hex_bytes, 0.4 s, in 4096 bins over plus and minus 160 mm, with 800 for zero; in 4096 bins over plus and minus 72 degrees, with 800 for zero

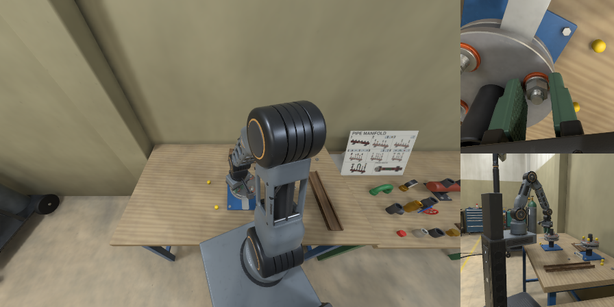R 33 639 368, -1 100 0, -81 0 -59, 25. Base. Head -21 48. Camera 1610, 0 74 67, 100 0 0

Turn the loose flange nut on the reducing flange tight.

7FF8008007FE8062EABB5800800800800800
